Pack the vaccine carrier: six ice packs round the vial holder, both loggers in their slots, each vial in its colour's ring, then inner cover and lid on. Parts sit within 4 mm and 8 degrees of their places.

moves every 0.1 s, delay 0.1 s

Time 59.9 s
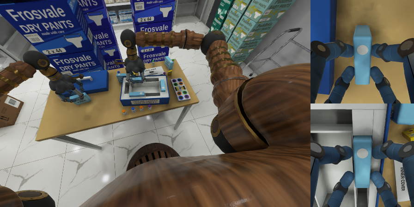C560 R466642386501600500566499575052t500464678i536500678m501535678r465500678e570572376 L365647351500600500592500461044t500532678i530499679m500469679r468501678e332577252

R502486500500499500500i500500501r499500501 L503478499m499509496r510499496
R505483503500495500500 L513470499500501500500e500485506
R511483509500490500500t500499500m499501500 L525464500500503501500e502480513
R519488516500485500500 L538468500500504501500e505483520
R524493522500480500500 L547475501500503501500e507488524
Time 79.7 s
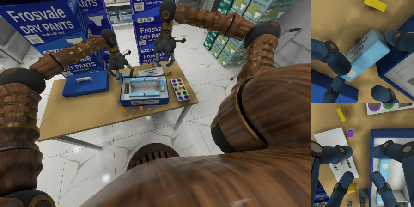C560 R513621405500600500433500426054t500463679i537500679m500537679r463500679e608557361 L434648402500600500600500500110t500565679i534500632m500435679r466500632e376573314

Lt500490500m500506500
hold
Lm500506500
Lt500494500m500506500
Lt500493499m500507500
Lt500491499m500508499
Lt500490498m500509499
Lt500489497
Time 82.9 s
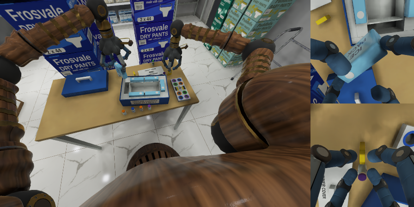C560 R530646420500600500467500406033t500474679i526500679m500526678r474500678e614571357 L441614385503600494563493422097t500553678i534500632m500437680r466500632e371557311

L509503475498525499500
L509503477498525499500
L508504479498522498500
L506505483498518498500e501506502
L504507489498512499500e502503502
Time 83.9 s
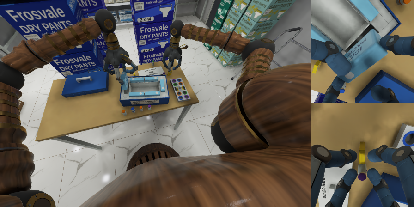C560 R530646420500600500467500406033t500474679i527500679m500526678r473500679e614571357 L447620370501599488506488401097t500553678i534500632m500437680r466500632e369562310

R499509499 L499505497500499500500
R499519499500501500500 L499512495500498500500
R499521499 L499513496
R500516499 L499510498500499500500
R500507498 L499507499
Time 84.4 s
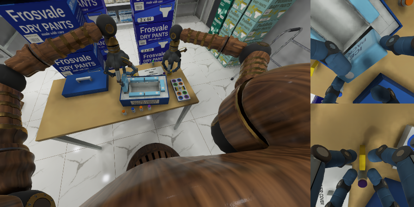C560 R530653421500600500466500406033t500474679i527500679m500526678r473500679e613575357 L447625369501599487507487401097t500553678i534500632m500437680r466500632e368565309

R500501498 L499505500
L499505499501500500500
L500507497502500500500
L500511495505500500500
L500514493507500500500e491507492
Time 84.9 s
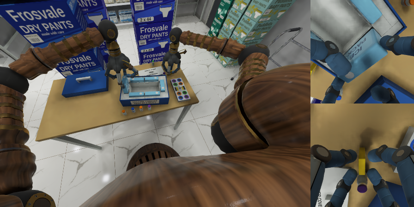C560 R530655421500600500466500406033t500474679i527500679m500526678r473500679e613577357 L447629369501599489508489401097t500553678i534500632m500437680r466500632e368568309

L500517493508500500500e490507491
Re496497503 L499518495506500501500
L499516497503500500500
L500512498
L500510499
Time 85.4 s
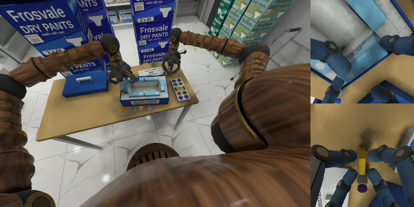C560 R530655421500600500466500406033t500474679i527500679m500526678r473500679e613576357 L447639367500600499508499400097t500554678i534500632m501437680r466500632e364572305

L499506499
hold
Lt500502502
hold
Lt500501502
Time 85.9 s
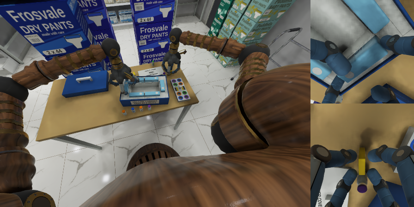C560 R530655421500600500466500406033t500474679i527500679m500526678r473500679e613576357 L447642367500600500508500400098t500555678i534500632m501437680r466500632e363574304

L500501498t500497501
L500500498t500493499
Lt500490497m500508499
hold
Lt500491497
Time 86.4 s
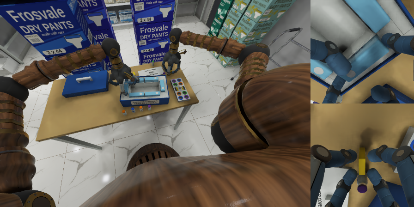C560 R530655421500600500466500406033t500474679i527500679m500526678r473500679e613576357 L447642367500600500508500400097t500557680i534500632m500440679r466500632e363574305

Lt500491496
Lt500490496
hold
L499500499
Lt500512501m500493500
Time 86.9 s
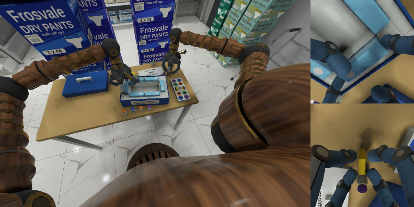C560 R530655421500600500466500406033t500474679i527500679m500526678r473500679e613576357 L447642367500600500508500400097t500555678i534500632m501439680r466500632e363574304

Lt500513501m500492500
Lt500514501
L499501499t500506500m499491501
Lt500499499
Lt500496499m499495501
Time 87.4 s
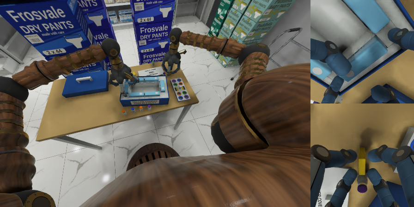C560 R530655421500600500466500406033t500474679i527500679m500526678r473500679e613576357 L447642367500600500508500400117t500570679i534500632m501433679r466500632e363574304

Lm499498501
Lm499501501
Lm499504501
Lm499506500
Lm499507500
Lm499507500
Lm499506500
Rt500504500i496500500m500497500r503500500 L500501498m499503500
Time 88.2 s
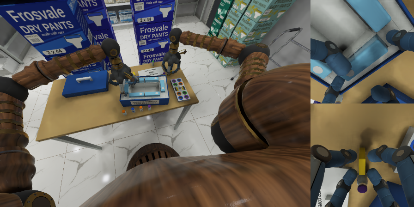C560 R530655421500600500466500406033t500474679i527500679m500526678r473500679e613576357 L447642367500600501508501400110t500566678i534500632m500436680r466500632e363574304

Rt500505500i495500500m500496500r504500500
Ri495500500m500496500r504500500 L500501498499500500500m500501500
Rt500505500i495500500m500496500r505500500
Rt500505500i495500500m500496500r505500500
Rt500505500i495500500m500495500r505500500
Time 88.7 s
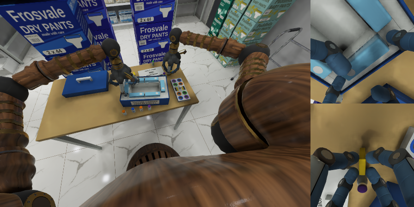C560 R530655421500600500466500406023t500480679i521500679m500522679r478500679e613576357 L447642367500600501508501400109t500566678i534500632m500438679r466500632e363574304

Rt500499500i500500499m500498500r505500500
Rt500503498i495499497m500497498r503500498
Rt500505497i492499496m500494496r506500496
Rm499494497
R499497499 L499498499
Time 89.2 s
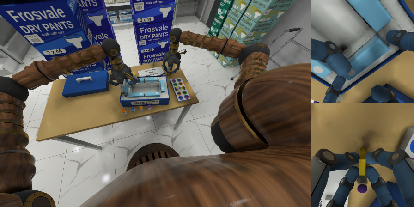C560 R530655421500600500466500406019t500481679i520501679m501520678r481500678e613576357 L447642367500600500508500400108t500566678i534500632m500438679r466500632e363574304

R500490498500503500500m499495498 L499492501
R501484496500507500500 L501483506
R505483491500515500500 L503476516t500500501
R509485485500521500500 L504473526t500501501
R511488481500524500500e512497491 L505472533e520482519
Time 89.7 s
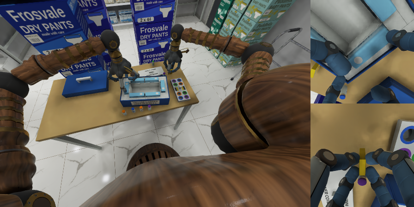C560 R532649417500600501447500415019t500481679i519501679m500520679r481500678e617574355 L448633375501600500508500400109t500566679i534500632m500438680r466500632e368569309

R512492479500525500500e513498490 L505473535e523481520
R512494478500525500500e513502489 L505474535e524485519
R512495478499526500500e514503488 L504478532e523487517
R513496478499526500500 L503483527
R513496477499525500500 L502488521
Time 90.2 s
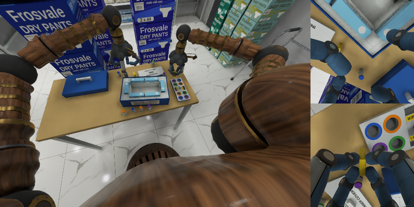C560 R539646407500600501415500447019t500481679i519501679m500520679r481500678e624573348 L451621392501600499508499400109t500567679i534500632m500438680r466500632e378561316

R513497477499525500500 L502497513
R513497478499525500500e512503487 L501503507
R513497478500525500500e511502487
R513498477500526499500e512503486 L499500499
R513499477499526500500i493498497m500495498r504501498
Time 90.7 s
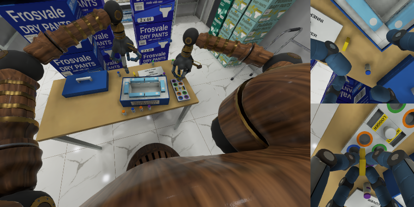C560 R546645395500600501400500494019t500481679i519501679m500520679r481500678e633575339 L451620398500600499508499400109t500567679i534500632m500438680r466500632e383560320

R513499478499525500500
R513500479499525500500
R512500480500523500500
R510501482500520500500e508504487
R507503486499516500500
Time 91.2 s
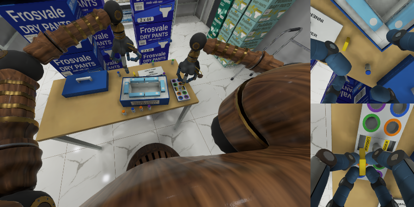C560 R554645383500600500409500541019t500481679i519501679m501520679r481500678e641579328 L451620398500600500508500400109t500567679i534500632m500438680r466500632e383560320

R504505491499511500500
R502505495500507500500
hold
R500500498
hold
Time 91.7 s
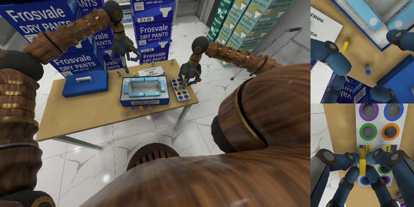C560 R556647380500600500416500555019t500481679i519501679m501520679r481500678e644581324 L451620398500600500508500400109t500567679i534500632m500438680r466500632e383560320

hold
R499502499498500500500
R499504499
R499505498499500500500
R500505498
R500505499
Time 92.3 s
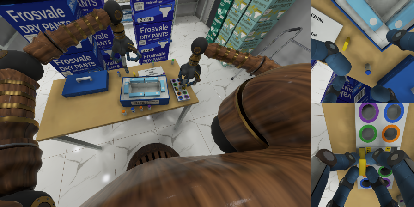C560 R555649380500600498416501555019t500481679i519501679m501520679r481500678e643582325 L451620398500600500508500400109t500567679i534500632m500438680r466500632e383560320

R500505499
R499505499i493497496m500495497
R499505499
R499505499
R500505498
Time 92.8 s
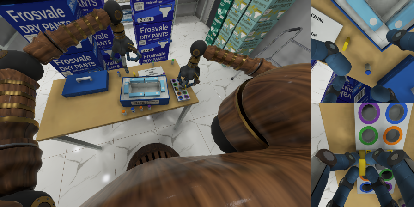C560 R555653380500600498416501555019t500481679i519500679m501519678r481500678e643584324 L451620398500600500508500400109t500567679i534500632m500438680r466500632e383560320

hold
hold
hold
Lt500495500m499504499
Lt500497501m500503500
Lt500497501
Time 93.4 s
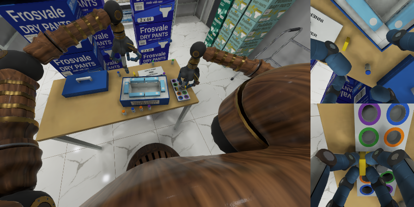C560 R556654380500600498416501555019t500481679i519500679m501519678r481500678e643585324 L451620398500600500508500400108t500566679i534500632m500439680r466500632e383560320

Lt500497500m501501501
Lt500496500m500502500
Lt500496500
Lt500497500m500503500
Rm499496498 Lt500496500
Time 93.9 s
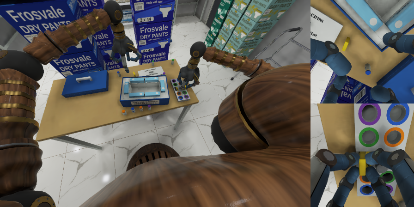C560 R556654380500600498416501555019t500481679i519500679m501519678r481500678e643585324 L451620398500600500508500400097t500559680i534500632m500442680r466500632e383560320

Lm500502500
Lt500497500m500502500
Lt500497500m500502500
Lt500497500m500502500
Ri495498498m499497499r503500499 Lt500497500m500502500
Rt500501499i498499499m500499499r501500499 Lt500497500m500502500
Rt500499500i501500500m500501500r499500500 Lt500496500m500502500
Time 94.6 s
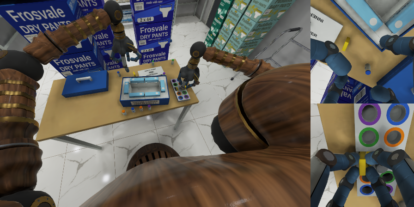C560 R556654380500600498416501555019t500481679i519500679m501519678r481500678e643585324 L451620398500600500508500400087t500553680i534500632m500446680r466500632e383560320

Rt500499500i501500500m500501500r499500500 Lm500502500
Rt500498500i502500500m500502500r498500500 Lt500496500m500502500
Rt500497500i502499500m500503500r497500500 Lt500496500m500502500
Rt500495500i504499500m500505500r496500500 Lt500496499m500502500
Rt500497500m500503500 Lt500496499m500502500
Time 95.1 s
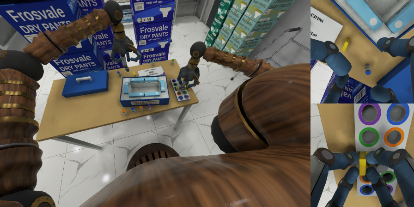C560 R556654380500600498416501555024t500479679i522501679m501522678r479499678e643585324 L451620398500600500508500400079t500547680i534500632m500449680r466500632e383560320

Rt500498500m499501500 Lt500496499m500503500
Rm499500501
R499498499 L498499498m500503500
R499490499 L492498494m500503500
R499480499m500501500 L484498489
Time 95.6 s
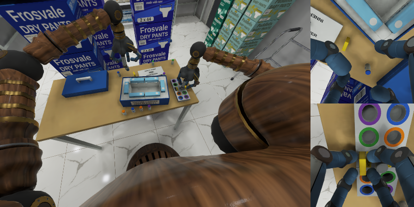C560 R556654380500600498416501555030t500475679i525500679m500525679r476499678e643585324 L451620398500600500508500400070t500542679i534500632m500453680r466500632e383560319

R494471500e497483510 L473497483t500498499m500503499e477500486
R486467503500499500500e493480517 L464496478m500503499e470499480
R474469507500497500500 L459496475
R463476511500497500500r499501501 L458497474t500499499
R457484514500498500500 L459498475t500499499m500501500
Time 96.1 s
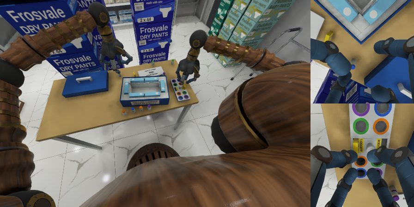C560 R549640382500600498415501553031t500475679i525500679m500525679r476499678e639577332 L435618389500600500508500400064t500540678i534500632m500457679r466500632e368561310

R454491515500497500500r499500500 L460498476t500499499e471500473
R453495514 L465499478t500498499e476498476
R453496514501498500500 L471500481e481501480
R454498514501497500500 L481503487e488503487
R454499514501497501500 L489504492t500499499
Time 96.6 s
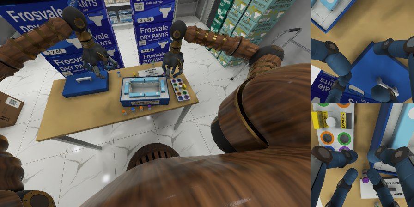C560 R524635391501600498413502549031t500475679i525500679m500526679r475500679e620574352 L416619377501600500508500400061t500538676i534500632m500458679r466500632e352562294

R453500515501497501500e458497527 L496503496
R453499515501497500500
R453499514501498500500
R453500514501498501500
R453501514501497501500e456498517
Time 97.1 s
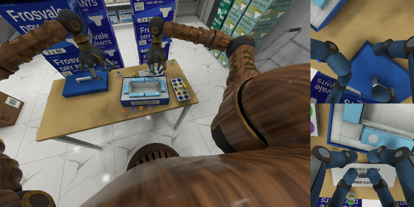C560 R496635400501600498410502544031t500475679i525500679m500526679r475500679e591572369 L413620375500600500508500400060t500537675i534500632m500458679r466500632e351562292

R454501514502497501500
R454502514502497501500
R454504514501497500500
R454507515501498500500e451501508
R456509514502498501500e452501506
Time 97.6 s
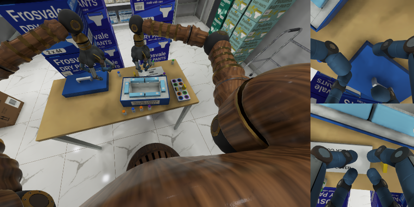C560 R472636408501600498408502539031t500475679i525500679m500526679r475500679e570571375 L413620375500600500508500400060t500537675i534500632m500458679r466500632e351562292

R465513511502498501500e460506503
R474517508501498501500e471509500
R487517505
R497514502
R501507500
